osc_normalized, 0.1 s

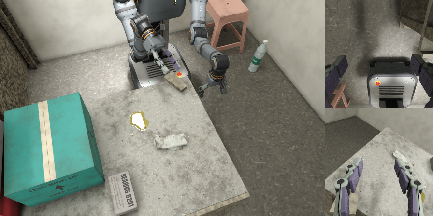R 622 -147 902, 92 26 -30, 36 -85 37, 58. L 596 97 598, 0 0 -100, 0 -100 0, 106. Camera 1212 -388 1590, -52 18 -84, 32 95 1

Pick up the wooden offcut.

[-0.018, 0.017, 0.002, -0.079, -0.050, 0.064, -0.01, 0.000, 0.000, 0.000, 0.000, 0.000, 0.000, -1.00]
